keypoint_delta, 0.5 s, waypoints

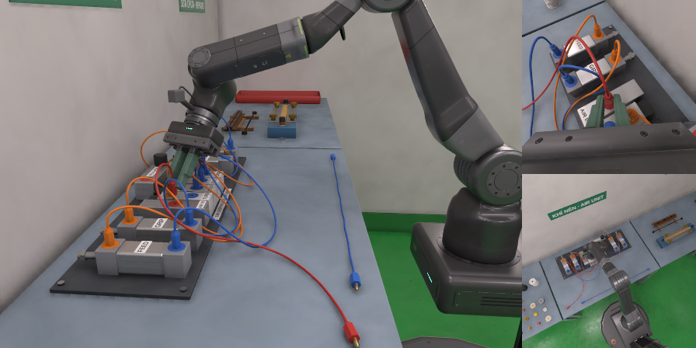R -168 300 775, -32 76 -56, -86 0 50, 14. Base. Camera 1194, 0 34 94, 100 1 0

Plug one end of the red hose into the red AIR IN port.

R500512499488501507513501493 B500500500
